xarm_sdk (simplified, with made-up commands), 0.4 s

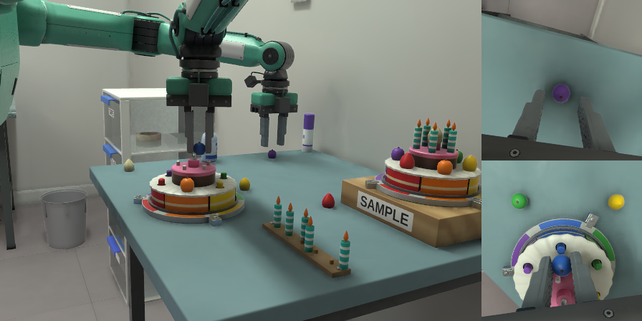R 452 -76 93, 0 -1 -100, 96 -29 0, 21. L 708 177 43, 0 0 -100, 98 18 0, 37. Camera 248 -854 260, 33 91 -23, 94 -34 3
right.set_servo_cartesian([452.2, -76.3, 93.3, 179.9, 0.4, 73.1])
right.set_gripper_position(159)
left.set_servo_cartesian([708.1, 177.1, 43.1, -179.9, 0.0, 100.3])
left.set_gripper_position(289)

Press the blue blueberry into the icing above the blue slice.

right.set_servo_cartesian([451.2, -74.8, 84.7, 180.0, 0.3, 73.2])
right.set_gripper_position(0)
left.set_servo_cartesian([708.0, 176.5, 42.6, -180.0, 0.0, 100.3])
